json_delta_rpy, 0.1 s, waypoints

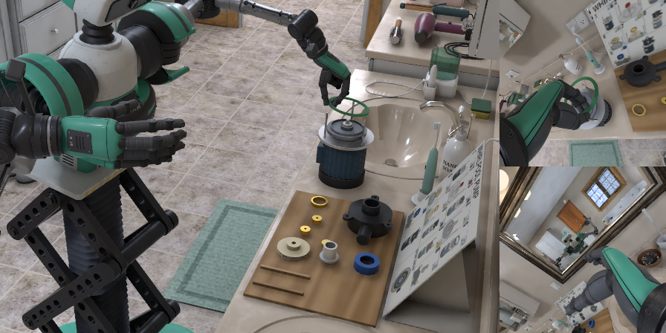R 426 -334 585, 31 95 -4, 95 -31 6, 96, tips 15 -12 123, 21 106 124, 4 106 125, -13 107 122, -28 104 102. L 376 495 266, -8 -3 -100, -86 -50 9, 4, tips 16 -38 125, 23 -58 125, 7 -56 126, -10 -42 56, -22 -42 51. Base. Camera 1015 -1106 1077, -41 75 -51, 87 50 4

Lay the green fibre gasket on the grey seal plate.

{"right": {"position": {"x": 0.2, "y": -0.1, "z": 0.0}, "rotation": {"roll": -0.1, "pitch": 0.1, "yaw": 0.3}}, "left": {"position": {"x": -12.5, "y": 41.8, "z": -24.3}, "rotation": {"roll": 0.3, "pitch": 0.4, "yaw": 2.0}, "grip": 0.00, "thumb": {"thumb_x": 0.6, "thumb_y": -11.7, "thumb_z": -3.8}, "index": {"index_x": -0.4, "index_y": 4.0, "index_z": -1.6}, "middle": {"middle_x": -1.0, "middle_y": 7.4, "middle_z": -3.0}, "ring": {"ring_x": -0.2, "ring_y": -0.2, "ring_z": -0.1}, "little": {"little_x": 0.7, "little_y": 0.9, "little_z": 0.4}}, "base": {"forward": 0.4, "left": -0.5, "turn_left": -0.1}}
